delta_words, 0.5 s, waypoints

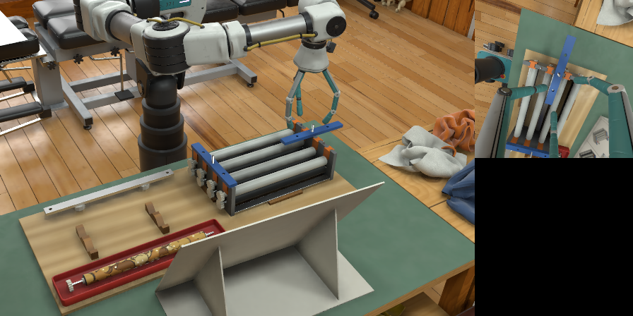R 202 802 1317, -1 100 0, 32 1 -95, 74, tips 0 -22 199, 47 27 199, -47 27 200. Base. Camera 958, 2 58 81, 100 -4 0

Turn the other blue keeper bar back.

R right 41 down 10 away 28 ccw 12 tipright 1 close 1t500500500i500500500m500500500 B500500500
